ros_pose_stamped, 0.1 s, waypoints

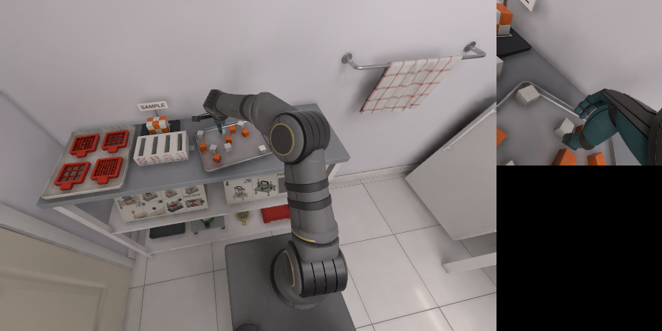R 614 147 53, 0 0 -100, 99 -14 0, 38, tips 12 14 105, 18 65 105, 4 64 105. Base. Camera 12 146 596, 58 -11 -81, -18 -98 0
pose: {position: {x: 0.6143, y: 0.1470, z: 0.0527}, orientation: {x: 0.755, y: 0.656, z: -0.001, w: 0.001}}
gripper: {position: 0.0380}
thumb: {thumb_x: 0.0121, thumb_y: 0.0140, thumb_z: 0.1045}
index: {index_x: 0.0181, index_y: 0.0648, index_z: 0.1051}
middle: {middle_x: 0.0035, middle_y: 0.0644, middle_z: 0.1050}
base: {forward: 0.0000, left: 0.0000, turn_left: 0.000}

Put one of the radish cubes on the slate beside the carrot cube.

pose: {position: {x: 0.6152, y: 0.1465, z: 0.0312}, orientation: {x: 0.752, y: 0.659, z: -0.004, w: 0.003}}
gripper: {position: 0.0373}
thumb: {thumb_x: 0.0122, thumb_y: 0.0139, thumb_z: 0.1045}
index: {index_x: 0.0181, index_y: 0.0649, index_z: 0.1051}
middle: {middle_x: 0.0036, middle_y: 0.0641, middle_z: 0.1050}
base: {forward: 0.0006, left: 0.0006, turn_left: 0.000}
